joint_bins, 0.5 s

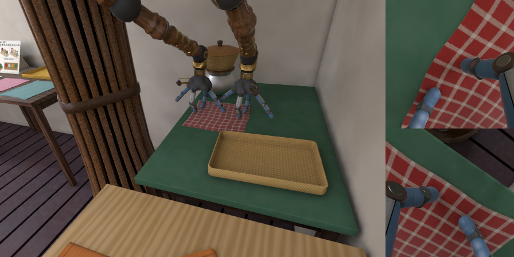R joints -74 51 -80 23 63 -64 -10, 127 424 21, 3 -10 -99, -36 93 -11, 51, tips 0 -36 179, 146 0 158, 0 34 178, -146 0 158. L joints 3 60 135 93 -51 -61 -10, 325 551 22, 4 -11 -99, 36 -93 11, 52, tips 0 36 179, 145 0 158, 0 -36 178, -146 0 157. Torso joints 656. Base. Camera 975 -224 565, -69 49 -54, 60 80 -6

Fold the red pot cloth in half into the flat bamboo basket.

126 128 129 124 129 129 126 72 128 128 128 128 128 128 128 130 128 128 128 128 128 128 128 127 128 128 128 69 128 128 128 128 128 128 128 128 129 128 128 128 128 128 128 128
